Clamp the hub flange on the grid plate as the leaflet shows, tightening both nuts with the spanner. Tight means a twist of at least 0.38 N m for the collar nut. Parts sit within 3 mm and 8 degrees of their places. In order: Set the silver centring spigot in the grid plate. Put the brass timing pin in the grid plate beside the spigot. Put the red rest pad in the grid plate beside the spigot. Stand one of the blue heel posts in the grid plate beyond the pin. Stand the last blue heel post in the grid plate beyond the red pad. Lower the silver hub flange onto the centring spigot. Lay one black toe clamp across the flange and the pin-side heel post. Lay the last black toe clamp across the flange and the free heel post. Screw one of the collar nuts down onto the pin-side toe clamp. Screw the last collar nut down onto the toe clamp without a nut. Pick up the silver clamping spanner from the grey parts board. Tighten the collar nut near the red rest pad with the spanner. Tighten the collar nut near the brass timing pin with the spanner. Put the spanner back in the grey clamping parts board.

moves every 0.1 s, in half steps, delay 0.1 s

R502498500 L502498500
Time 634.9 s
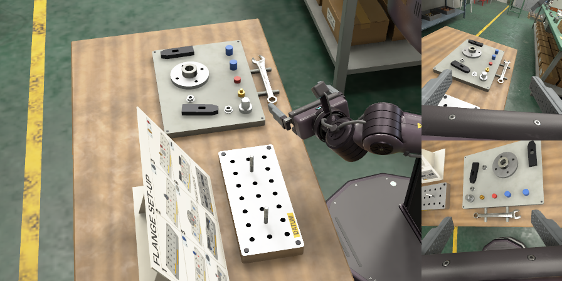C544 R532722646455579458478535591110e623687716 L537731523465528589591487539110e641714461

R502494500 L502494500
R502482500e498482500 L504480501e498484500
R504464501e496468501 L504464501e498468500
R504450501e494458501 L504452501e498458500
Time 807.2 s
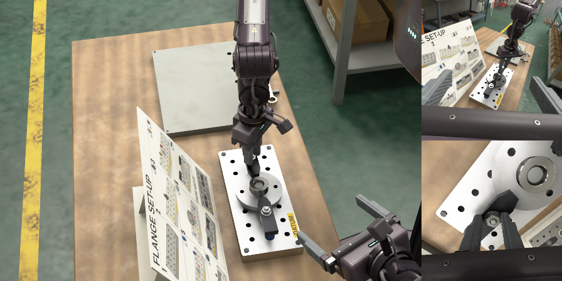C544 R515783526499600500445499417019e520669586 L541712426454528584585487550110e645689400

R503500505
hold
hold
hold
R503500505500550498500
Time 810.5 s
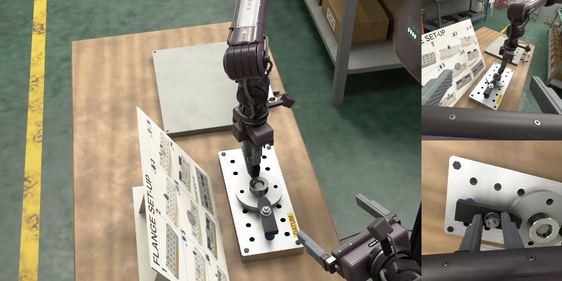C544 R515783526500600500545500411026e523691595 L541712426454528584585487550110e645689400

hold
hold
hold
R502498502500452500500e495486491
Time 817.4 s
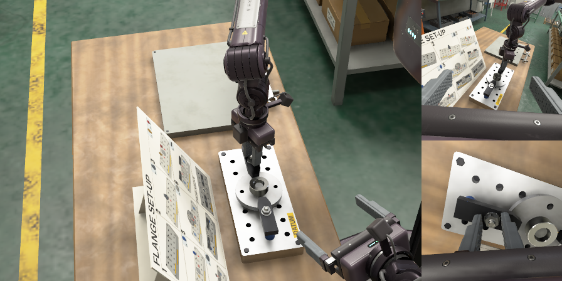C544 R515784526500600500553500415026e522690595 L541712426454528584585487550110e645689400

R504464515500480498503e495462505
R503462531503448496500e495442507
R508474548507416495500e498448512
R509484558509398493500e502464514
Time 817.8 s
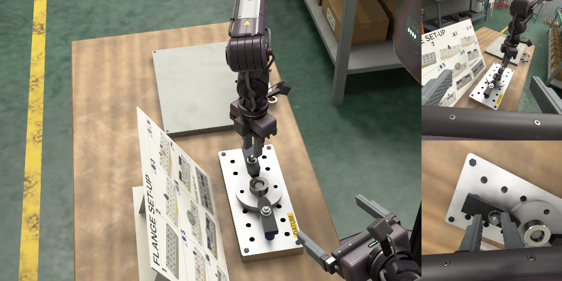C544 R515778530501600502575500434026e522679597 L541712426454528584585487550110e645689400

R510494564511394494500e504472513
R508498564512392498500
R506498564512392500500
R506500564512392502500
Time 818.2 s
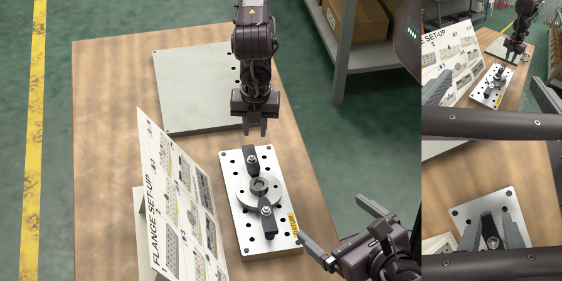C544 R517776544499599512600500509029e523674602 L541712426454528584585487550110e645689400

R503500565511392506500e514484537
R505502566512392510500e520490548
R506502564510394512500
R505502558508406512500
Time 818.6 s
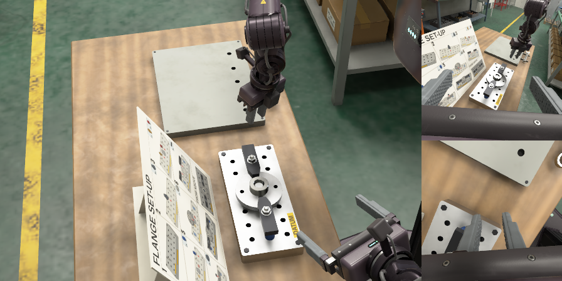C544 R518777556485598514569500573029e526672610 L541712426454528584585487550110e645690400

R504500549504418513500
R505502543502428512500
R504502537502436511500
R505502533500442510500
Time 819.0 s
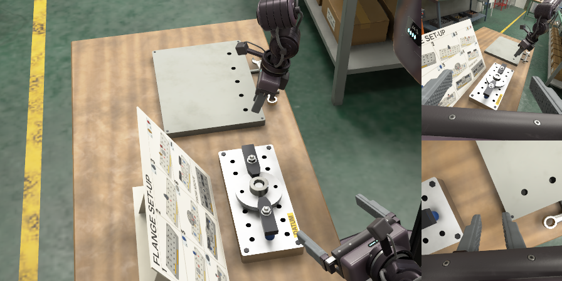C544 R519777568469595502506500600029e546675635 L541712426454528584585487550110e645690400

R505504531496444510500
R507504534496444512500e625518567
R508502536496440512500e615496550
R507502544494436513500e614484533
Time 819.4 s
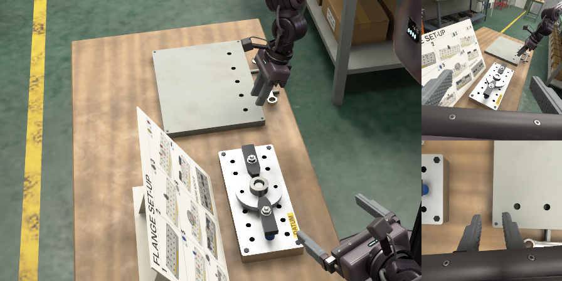C544 R520778573465593488470501595029e566679647 L541712426454528584585487550110e645690400

R505502541491436515500e599486525
R508504540490436512500
R511506540488438510500
R513506543486438510500
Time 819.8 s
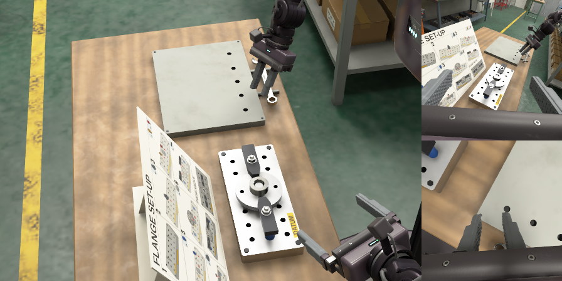C544 R522779583467588467429500571029e587676653 L541712426454528584585487551110e645689400

R515506545484438510500
R516506547483438507500e490500498
R518508550481440505500
R518510552481440503500
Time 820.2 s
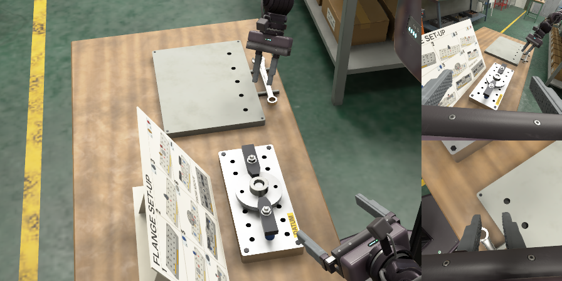C544 R525780592482581445405500531029e590673653 L541712426454528584585487551110e645689400

R520522560484446501500
R519534566486456500500
R515536555490472498500
R510530538496488499500
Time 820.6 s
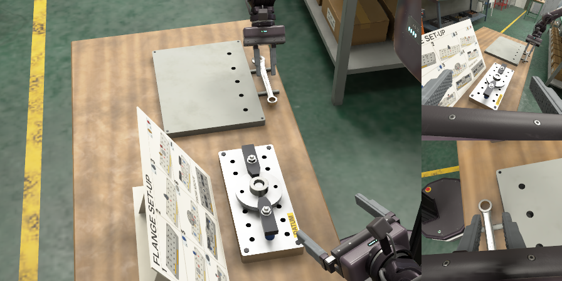C544 R529786607507573432401500489029e574675650 L541712426454528584585487551110e645689400

R507516519
R505504507
R504500501500500500500
hold
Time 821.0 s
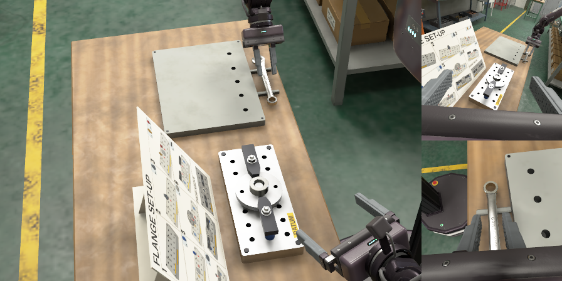C544 R530789611510572431401500486029e573676650 L541712426454528584585487550110e645689400

hold
hold
hold
R502498498
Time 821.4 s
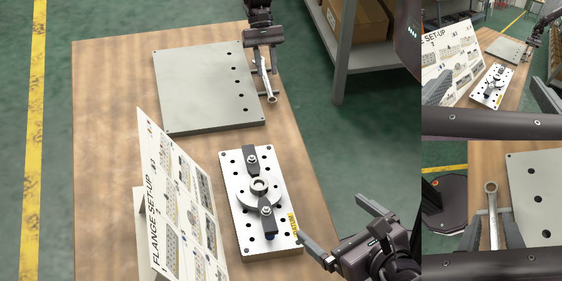C544 R530790611510572431401500486029e572676650 L541712426454528584585487551110e645689400

R501498496
R501498496
hold
hold
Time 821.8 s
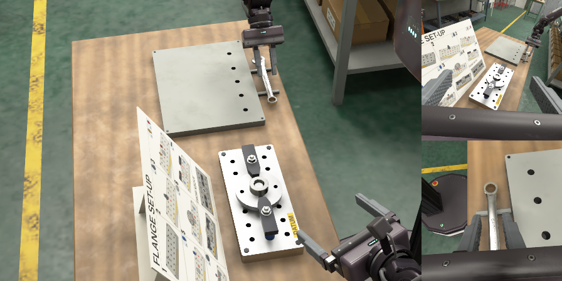C544 R530790610510572431401500486029e572676650 L541712426454528584585487551110e645689400

R503508496
R503518492
R504528490
R503536492
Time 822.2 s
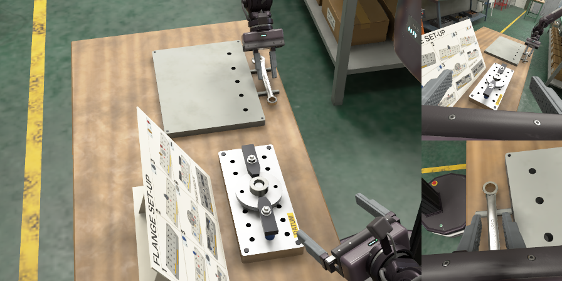C544 R530792609510572431401500486029e571677649 L541712426454528584585487551110e645689400

R503530496
R502520498
R502510500
hold
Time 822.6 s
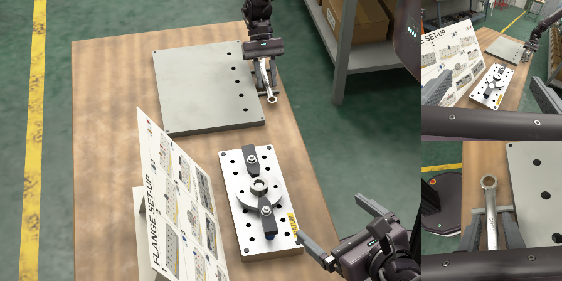C544 R530799608510572431401500486029e565679647 L541712426454528584585487551110e645689400

hold
R502498500500498500471
R502498500
hold
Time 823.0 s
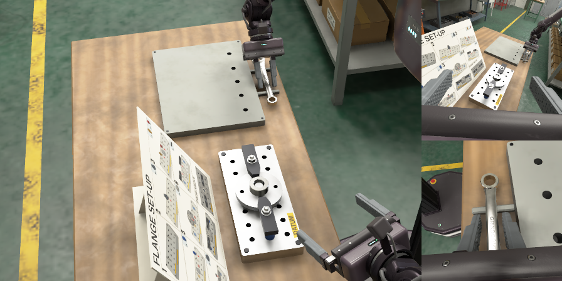C544 R530799608510572431401500485023e565679647 L541712426454528584585487551110e645689400

hold
hold
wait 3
R502480500
R502458498
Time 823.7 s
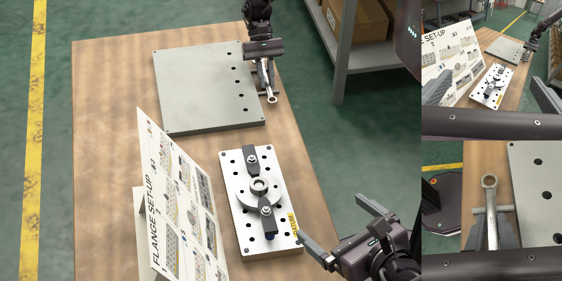C544 R530798608511572431401500485016e567679648 L541712426454528584585487551110e645689400

R500436490
R496422477500502500500
R492430452e531478507
R486448427500502500500
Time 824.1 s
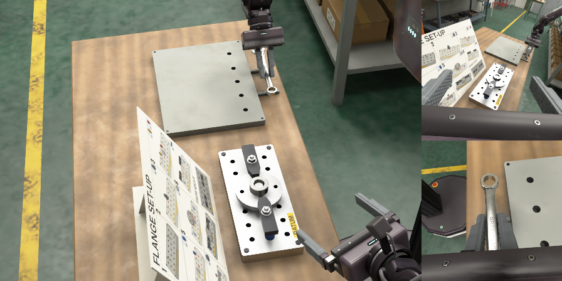C544 R529784605509572431401500487016e576674651 L541712426454528584585487550110e645689400

R483466408
R478474399500504500500
R477480395
R479484395498504502500
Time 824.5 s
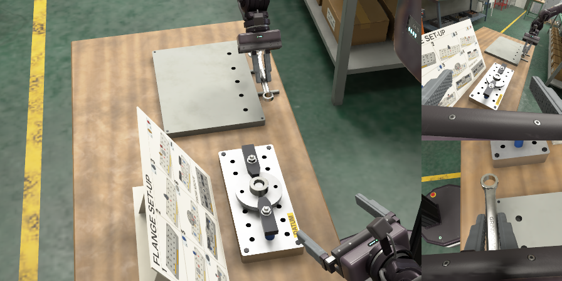C544 R525778587509572431401500488016e575674650 L541712426454528584585487551110e645689400

R479486393498506502500
R479488393500506500500
R479492395500504500500
R478496399500504502500
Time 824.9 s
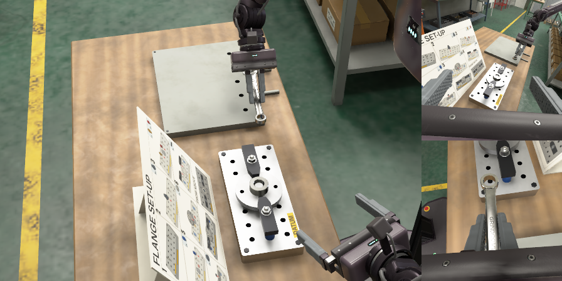C544 R519775561506572431400501492016e562679646 L541712426454528584585487550110e645689400

R483500410500504502500
R488504429
R491514456500502500500
R497522479
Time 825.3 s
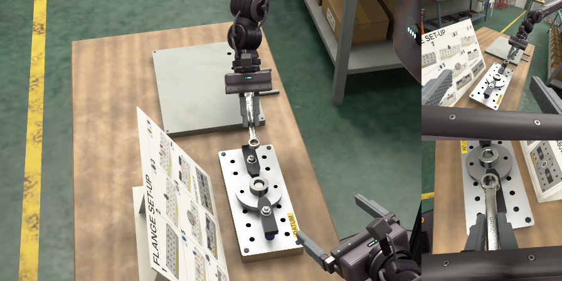C544 R514776542504572430400500494016e552684639 L541712426454528584585487550110e645689400

R501516496
hold
hold
hold
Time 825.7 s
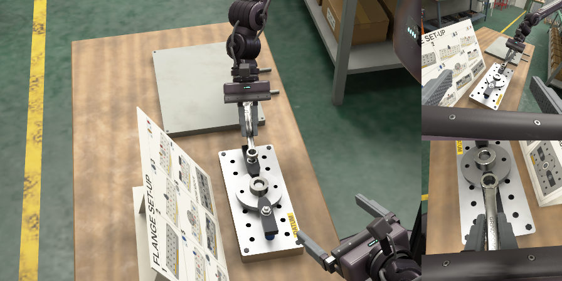C544 R514779541504572430400500494016e550685638 L541712426454528584585487550110e645689400

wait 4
R502498502
hold
hold
R502504502
R501510504
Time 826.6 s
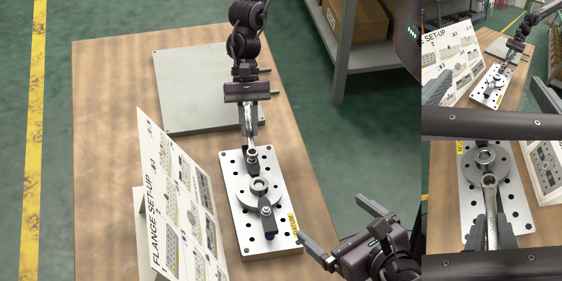C544 R514779541504572430400500494016e550685638 L541712426454528584585487550110e645689400

R502512502
R500510500
R500506500502498500500
R500500500502494500500e486496489
